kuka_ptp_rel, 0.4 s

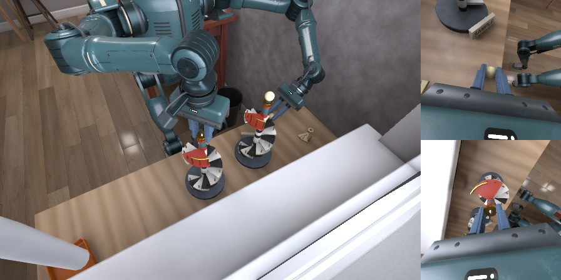R joints 109 24 -94 62 -76 101 95, 568 -170 268, 1 0 -100, -84 -55 0, 23. L joints 78 56 -100 85 -47 57 -86, 479 201 26, -5 -70 -71, -100 7 0, 22. Torso joints 302. Base. Camera 833 -307 677, -49 29 -82, 53 85 -1

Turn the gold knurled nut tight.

R: PTP_REL {A1 0.16, A2 -0.07, A3 -0.35, A4 -0.10, A5 0.27, A6 -0.12, A7 6.84}
R: GRIP(0.0)
L: GRIP(0.0)
